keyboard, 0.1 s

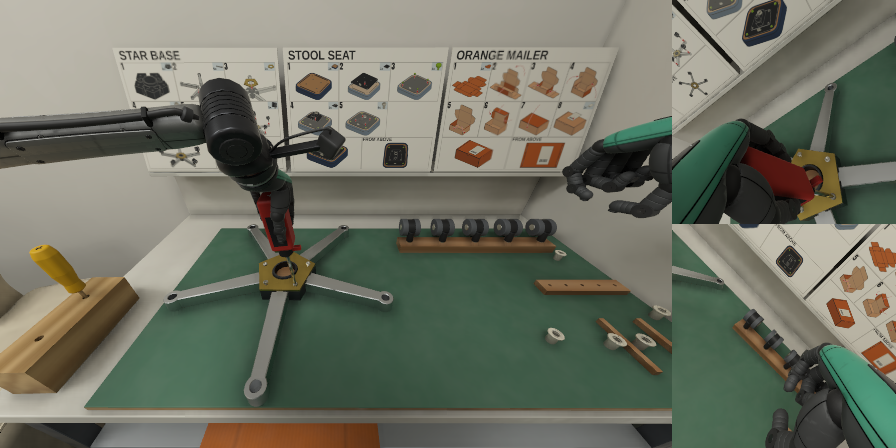R 359 149 271, 0 100 0, -21 0 98, 11, tips 17 29 107, 18 65 107, 6 44 74, -10 40 66, -22 39 60. L -94 232 347, 2 100 -1, 7 -1 -100, 36, tips 11 -21 124, 20 -71 125, 5 -72 125, -12 -72 122, -28 -69 109. Base. Head 0 20. Camera 433, 0 54 84, 100 0 0

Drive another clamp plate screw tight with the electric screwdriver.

L> x15
